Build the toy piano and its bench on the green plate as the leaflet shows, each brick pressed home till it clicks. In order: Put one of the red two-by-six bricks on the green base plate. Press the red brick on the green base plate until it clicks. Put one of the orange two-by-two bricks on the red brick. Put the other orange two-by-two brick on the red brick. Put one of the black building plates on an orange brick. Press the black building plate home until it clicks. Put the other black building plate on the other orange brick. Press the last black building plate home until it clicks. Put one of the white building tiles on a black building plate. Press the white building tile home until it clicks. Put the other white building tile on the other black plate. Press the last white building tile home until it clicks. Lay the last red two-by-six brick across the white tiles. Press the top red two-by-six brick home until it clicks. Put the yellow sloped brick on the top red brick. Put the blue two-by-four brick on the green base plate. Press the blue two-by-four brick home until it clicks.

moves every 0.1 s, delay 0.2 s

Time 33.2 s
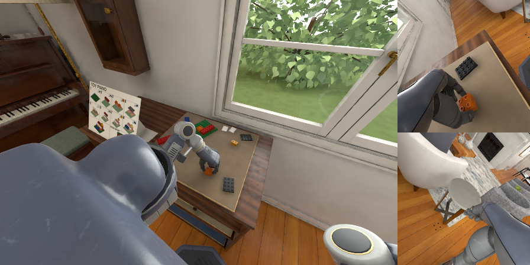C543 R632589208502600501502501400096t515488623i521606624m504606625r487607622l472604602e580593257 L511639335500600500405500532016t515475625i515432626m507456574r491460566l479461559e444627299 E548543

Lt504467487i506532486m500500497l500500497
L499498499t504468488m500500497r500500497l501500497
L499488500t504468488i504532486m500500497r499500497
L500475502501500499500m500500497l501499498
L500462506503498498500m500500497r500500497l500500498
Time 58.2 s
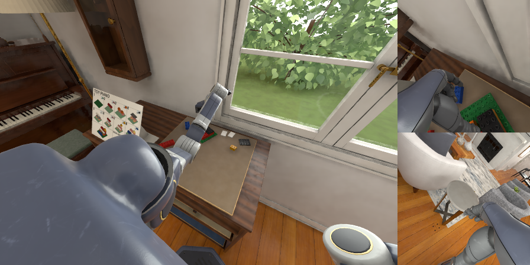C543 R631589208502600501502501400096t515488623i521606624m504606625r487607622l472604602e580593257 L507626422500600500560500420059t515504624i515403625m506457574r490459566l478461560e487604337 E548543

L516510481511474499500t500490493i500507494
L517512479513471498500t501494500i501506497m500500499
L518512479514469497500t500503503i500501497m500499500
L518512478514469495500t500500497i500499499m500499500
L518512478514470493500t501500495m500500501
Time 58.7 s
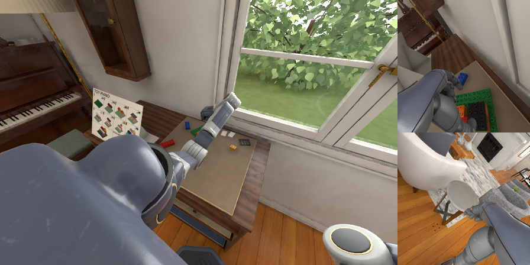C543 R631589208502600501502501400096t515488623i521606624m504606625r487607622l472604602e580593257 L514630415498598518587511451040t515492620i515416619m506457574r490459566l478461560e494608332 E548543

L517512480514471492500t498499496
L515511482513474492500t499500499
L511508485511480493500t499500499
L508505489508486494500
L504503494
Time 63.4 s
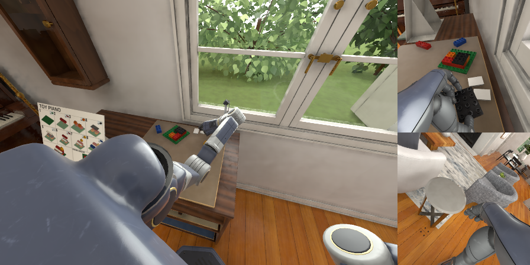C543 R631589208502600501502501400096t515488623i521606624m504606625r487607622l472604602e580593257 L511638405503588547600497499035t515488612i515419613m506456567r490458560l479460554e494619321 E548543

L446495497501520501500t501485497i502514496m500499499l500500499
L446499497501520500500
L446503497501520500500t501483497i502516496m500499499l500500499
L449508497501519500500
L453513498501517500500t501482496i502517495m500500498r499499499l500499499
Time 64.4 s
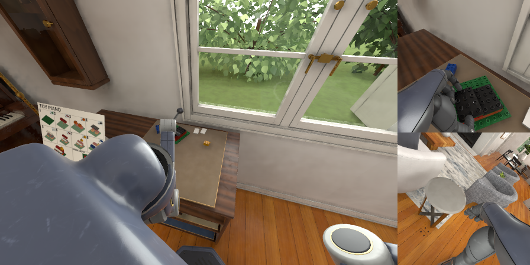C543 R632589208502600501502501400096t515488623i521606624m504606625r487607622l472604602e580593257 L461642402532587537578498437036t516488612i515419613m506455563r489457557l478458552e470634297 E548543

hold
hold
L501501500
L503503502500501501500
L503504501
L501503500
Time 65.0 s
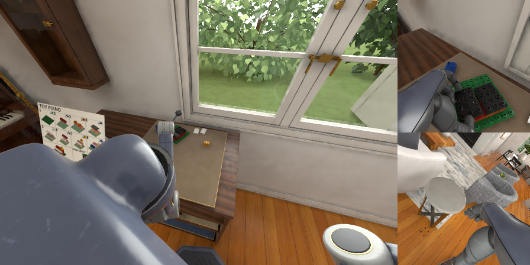C543 R632589208502600501502501400096t515488623i521606624m504606625r487607622l472604602e580593257 L460644402532587536577498436036t516488612i515419613m506455563r489457557l478458552e470634296 E548543

L500502500
L501501500
L502500499
L502500499
L500500500e496500501
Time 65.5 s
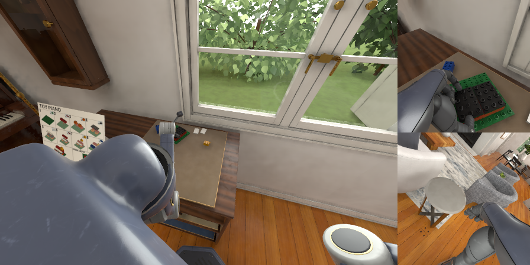C543 R632589208502600501502501400096t515488623i521606624m504606625r487607622l472604602e580593257 L461646403532588536577499436036t516488612i515419613m506455563r489457557l478458552e470634296 E548543

L498500501
hold
L499500498
L500502498
L500505498
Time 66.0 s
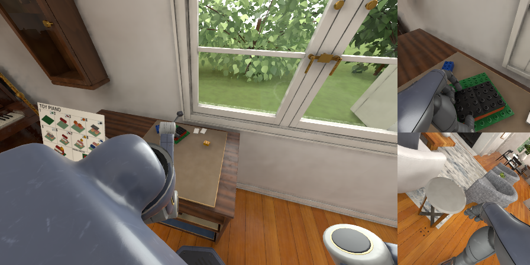C543 R632589208502600501502501400096t515488623i521606624m504606625r487607622l472604602e580593257 L461646404532588536577499436036t516488612i515419613m506455563r489457557l478458552e469634297 E548543

L500507498499500499500
L500509498498500499500
hold
hold
L500505499499500500500
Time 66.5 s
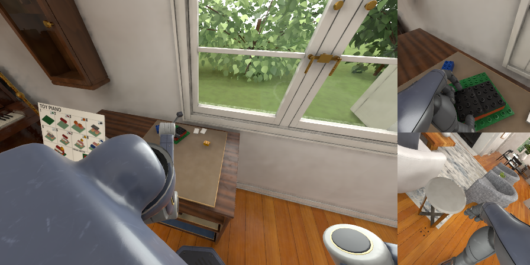C543 R632589208502600501502501400096t515488623i521606624m504606625r487607622l472604602e580593258 L461646404532587536576499435036t517488612i516419612m506455563r489457557l478458552e469634296 E548543

L500501499
L500500499500500500500
hold
hold
L500500499t499486498i501514497r500500499l500500499
L500499499t500495499i501505499l500500499
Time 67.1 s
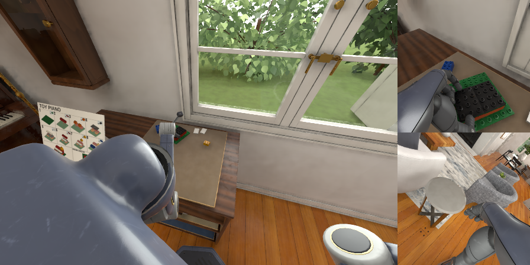C543 R632589208502600501502501400096t515488623i521606624m504606625r487607622l472604602e580593257 L461646403532588536576499435036t517488612i516419612m506455563r489457557l478458552e469634296 E548543

Lt500501501i500499501r500500501l500500501
L500497499t500502503i500498504r500500501l500500501
L499488500499500501500t500504506i500498505
L497481503496500503500t500505508i500495508
L494484508490500508500t500507509i500490510m500501505r500502503l501502502
L491490512484500514500t499510506i500488507m500502507r500501504l501501503
L489495514482500517500t501508504m500502508r500502506l501502505
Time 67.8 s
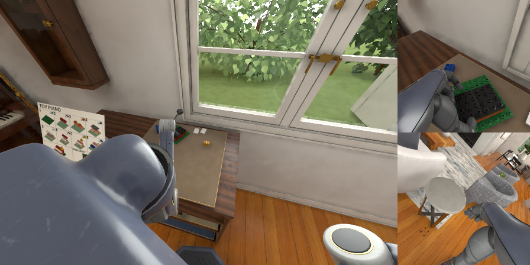C543 R632589208502600501502501400096t515488623i521606624m504606625r487607622l472604602e580593257 L460642404530589534576498436042t517492618i516415618m506455563r490457557l477458552e468633300 E548543

L489499513482500516500t500506501i500497500m500500506r500501505l500500503
L492502510486500512500m500499504r500502503l500500502
L494504506491500509500t498502500r500500502l501500502
L497505502496500505500r500500502l501500501
L499505500l501500501
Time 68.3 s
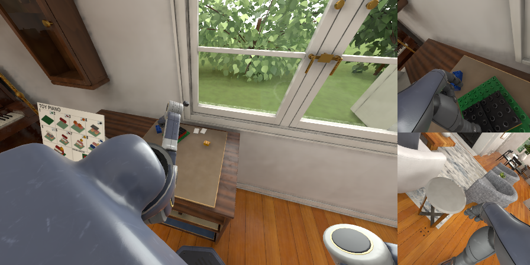C543 R632589208502600501502501400096t515488623i521606624m504606625r487607622l472604602e580593257 L454641410505600504577499436058t517503625i515403625m506457573r490460564l478460557e466623319 E548543

L499508498500500501500l500501501
L499513497500500502500t500499500
L500518497499500503500
L500523496499500503500t499497500
L499526496499500503500t499495501
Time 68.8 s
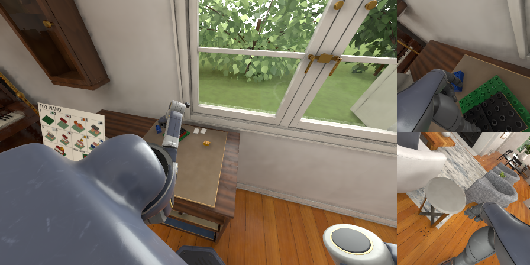C543 R632589208502600501502501400096t515488623i521606624m504606625r487607622l472604602e580593258 L453642411499600500577501436062t515506624i515403625m506456574r490460566l478461559e466622322 E548543

L498530495499500504500
L499530495t499493501
L499529495
L499522496500500503500t499492502
L499514497501500502500e497507490
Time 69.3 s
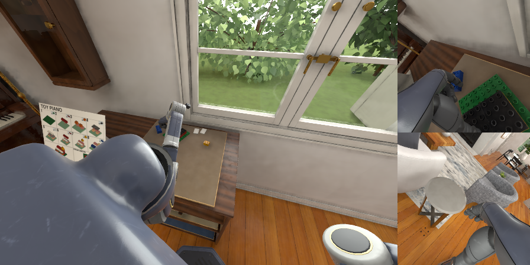C543 R632590209502600501502501400096t515488623i521606624m504606625r487607622l472604602e580593259 L452644412499600499577500436063t515507623i515403625m506456574r490460566l478461559e466622324 E548543

L499505498502500501500t500493502
L500498498502500501500
L499493498503500501500
L499490498
L500492498t500501500
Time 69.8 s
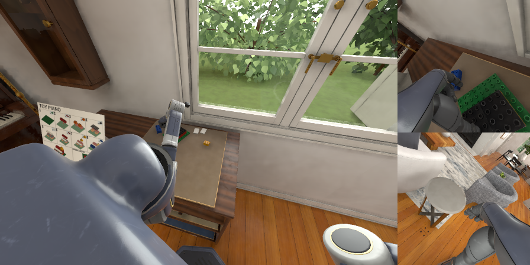C543 R632589208502600501502501400096t515488623i521606624m504606625r487607622l472604602e580593257 L453643410502600497577497436058t514503625i515403625m506456574r490460566l478461559e466621322 E548543

Lt500504499
hold
Lt500503499
L500498499t500498500i500505500
L504492499503499500500t501492498i500512493
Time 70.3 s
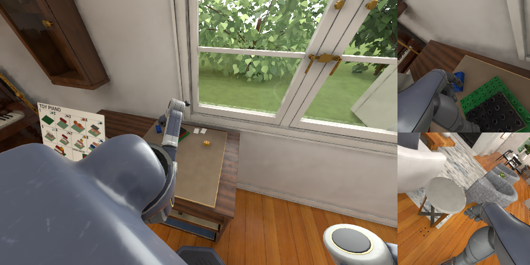C543 R632589208502600501502501400096t515488623i521606624m504606625r487607622l472604602e580593257 L453640410501600500577499436057t515502625i515403625m506456574r490460566l478461559e466621322 E548543

L510486499507499499500t500489492i499512490
L520486499513497498500t500488487i501512483
L530489500519495497500t500489485i501510488
L538496501522495494500t501488489i501509493
L542501502522494492500t500497497i500501499l501500500
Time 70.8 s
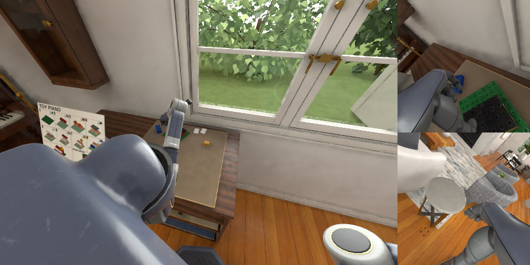C543 R632589208502600501502501400096t515488623i521606624m504606625r487607622l472604602e580593257 L458636411502599511578505438038t515491617i515419614m506456574r490460566l478461559e467623320 E548543

L546505503518494490500t501493497i501507498m500500498r500500498l501500499
L549509504513494489500t500498498i500502499m500500501r500500499l501500500
L551514505507494489500t501493497i501506498m500500499r500500498l500500499
L551517506502495490500t501500500i499498501m500500501r500500501l500500501
L546520507497495492500t501500500i500501500r500500501e515489518
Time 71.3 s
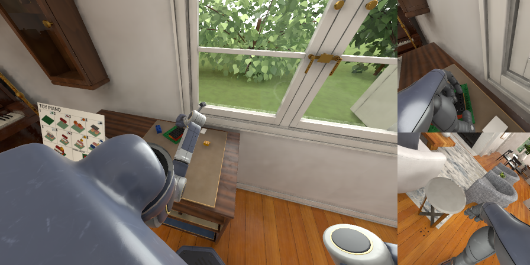C543 R632589208502600501502501400096t515488623i521606624m504606625r487607622l472604602e580593257 L483637415513588546586513451021t516479607i517429607m506456573r490460565l479461559e475629311 E548543

L538523506494496494500t500502501i500497501m500500501
L524521503495498497500
L512517500497499499500i500498501
L504509499
hold
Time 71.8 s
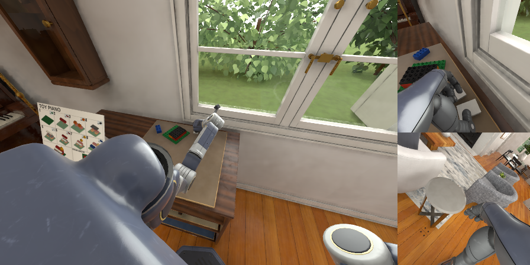C543 R631589208502600501502501400096t515488623i521606624m504606625r487607622l472604602e580593257 L505648418520588543591500459021t517478606i517428607m506456574r490460566l479461559e483624317 E548543

L499500499
hold
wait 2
L500502499500500499500
L500505499
L500508499
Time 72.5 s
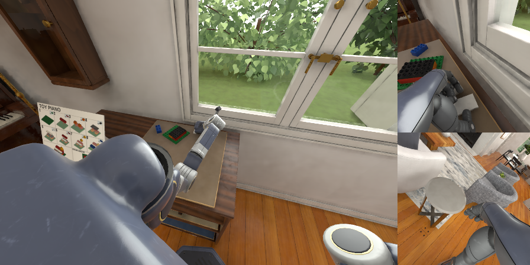C543 R631589208502600501502501400096t515488623i521606624m504606625r487607622l472604602e580593257 L507651418520588543591499459022t517479607i517427608m506456574r490460566l479461559e483624318 E548543

L500508499499500500500
hold
L499501499
hold
Li499500500
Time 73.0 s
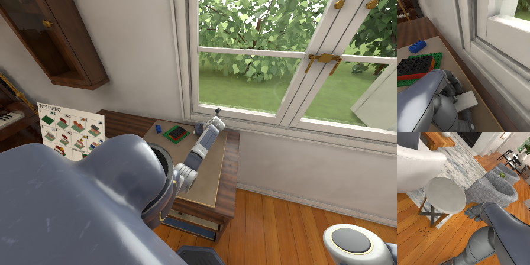C543 R632589208502600501502501400096t515488623i521606624m504606625r487607622l472604602e580593257 L507655418521588542591498459022t517479607i517428607m506456574r490460566l479461559e483624318 E548543

Lt500496500i500504500
Lt500495500i500505500
hold
L500501499i500504501
Lt500502500i500500501
Lt500498498i500504498m500500499r500500499l500500499
Lt501493497i502508496m500500497r500500497l501500497
Lt501488496i502513495
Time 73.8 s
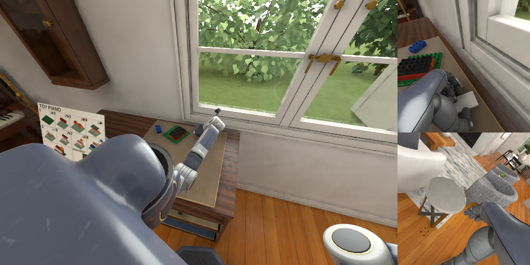C543 R632589208502600501502501400096t515488623i521606624m504606625r487607622l472604602e580593257 L507655418520589542591498459016t517475607i517432608m506456574r490460566l479461559e483624318 E548543

Lm500500497r500500497l501499497
L500501499500500499500t501487496i502513495m500500497r500500497l501500498
L499500499t501487495m500500497l500500498
L498492499m500500497r500500497l500500498
L495482499m500500497l500500498
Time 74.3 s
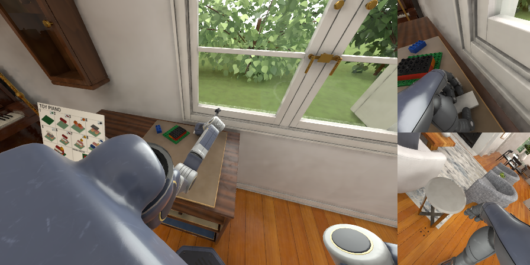C543 R632589208502600501502501400096t515488623i521606624m504606625r487607622l472604602e580593257 L507655418521588542591498459015t517475607i517433608m506456569r490460562l479460555e483624318 E548543

L486470499501502500500t500491496i501509496m500500497r500499497l500499498
L474464498500505500500t500494497i501506497m500500497r500499497l500499498
L462468497500507500500m500500497
L453476497501509500500m500499498r500499498l500499499
L447487497501510499500l500499499
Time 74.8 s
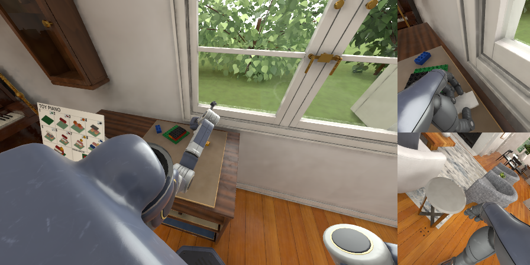C543 R631589208502600501502501400096t515488623i521606624m504606625r487607622l472604602e580593257 L498641418523588541589498454015t517475607i517433608m506456565r490459558l478459552e481624317 E548543

L446495497501510499500e477507488
L451505497501509500500r500498499
L459512497501507500500
L474515498501504500500i501507497
L487515498501502500500
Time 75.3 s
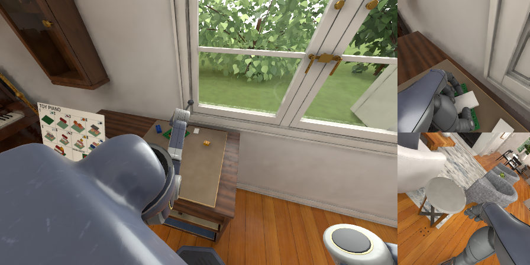C543 R632589208502600501502501400096t515488623i521606624m504606625r487607622l472604602e580593257 L471639416531588537579498439016t517475607i517433608m506455563r490458556l478458551e470629311 E548543

L495509499
hold
L500499499t499495498
hold
hold
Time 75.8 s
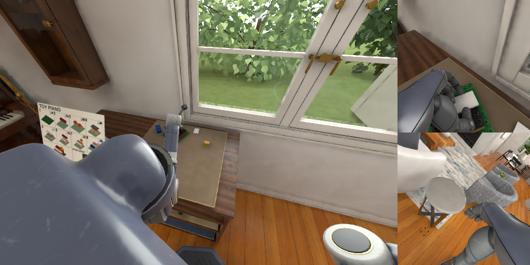C543 R632589208502600501502501400096t515488623i521606624m504606625r487607622l472604602e580593257 L466644416532587537578498437016t518475607i517433608m506455563r490457556l478458551e468630307 E548543

L500501498499502501500
L499503498499503502500
L499503499499502501500
L500503498
L499502498
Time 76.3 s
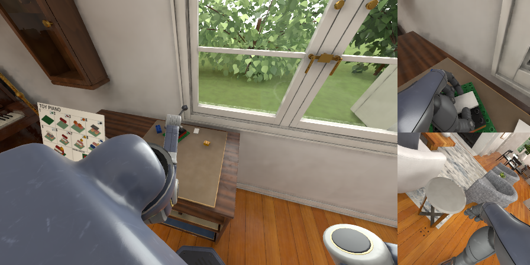C543 R632589208502600501502501400096t515488623i521606624m504606625r487607622l472604602e580593257 L466645416532588535576498435016t517475607i517433608m506455563r490457556l478458551e468630307 E548543

L498501497
L500501497t500493497i501508497
L502501498t500492497i502509497
L502501500t500491496i502510496
L501501502t500489495i502512495
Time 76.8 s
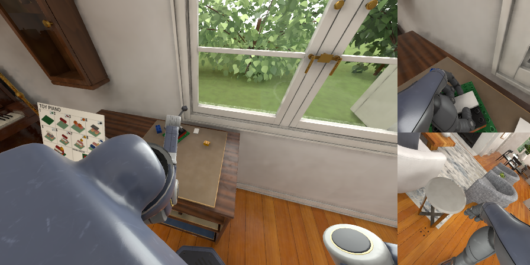C543 R632589208502600501502501400096t515488623i521606624m504606625r487607622l472604602e580593257 L466646415532588535576498435016t517475607i517433608m506455563r490457556l478458551e468630307 E548543

L499501502t500488495i502513495
L498501500t500487495i502513494
hold
L500501498
L500503498
L500505498
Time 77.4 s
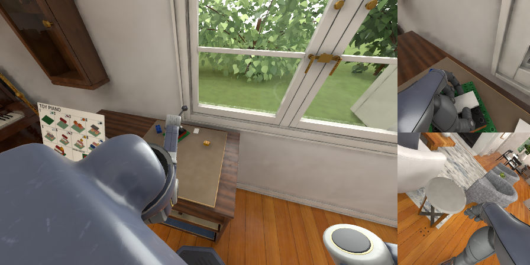C543 R632589208502600501502501400096t515488623i521606624m504606625r487607622l472604602e580593257 L466646416532588535576498435016t518475607i518433608m506455563r490457556l478458551e468630307 E548543

L500507498499500500500
L500508497498500500500
hold
hold
L500504498499500500500
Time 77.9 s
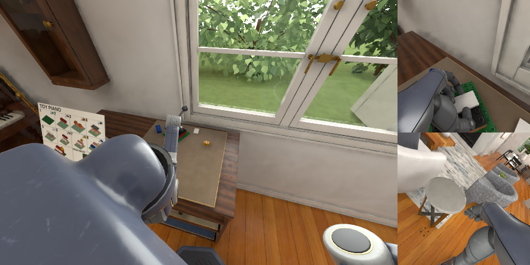C543 R632589208502600501502501400096t515488623i521606624m504606625r487607622l472604602e580593257 L466646416532588535576499435016t518475607i518433608m506455563r490457556l478458551e468630307 E548543

L500502498500500500500
L500501498
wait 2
L500500498t500493498i501507498
L500499498t501500500i500501500
Lt500502500i500498500
L499498500499500501500t500503500i500497500
L499493502495500505500
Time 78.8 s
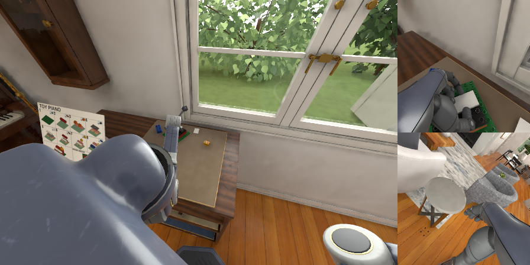C543 R632589208502600501502501400096t515488623i521606624m504606625r487607622l472604602e580593257 L466646416532588534576498435016t518475607i519433608m506455563r490457556l478458551e468630307 E548543

L498489504490500510500t499501500i499498500m500501504r500501502l500501501
L497493506483500515500m500500506r500502506l501502505
L496497507480500518500m500500506r500501505l500501504
L496499506483500517500i499500500m500500506r500501503l500501503
L497502504487500512500m500501505r500502504l500500502
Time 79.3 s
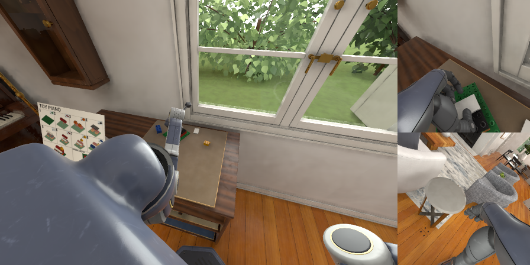C543 R632589208502600501502501400096t515488623i521606624m504606625r487607622l472604602e580593257 L464644417519596520576499435020t517477607i518430608m506456567r490458558l478460553e468625317 E548543

L499503501493500506500
L500503499m500500502l501500502
L500505498r500500502e497500499
L499508497500500501500l500500502
L499511497499500501500t500499500r500499501
